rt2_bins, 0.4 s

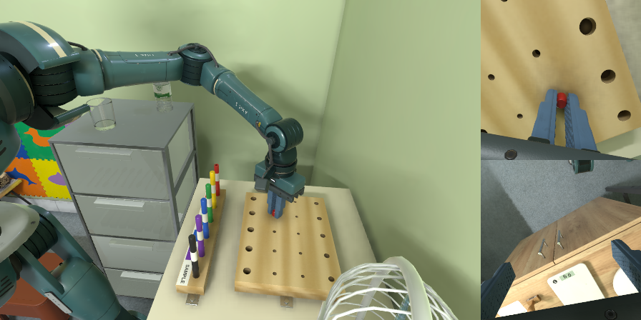R 306 -295 312, 0 0 -100, 0 100 0, 110. L 465 391 14, 0 0 -100, -92 40 0, 11. Base. Camera 568 -106 483, -31 78 -54, 93 38 2

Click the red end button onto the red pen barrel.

0 128 128 128 128 128 128 0 102 131 174 128 128 128 255 128 128 128
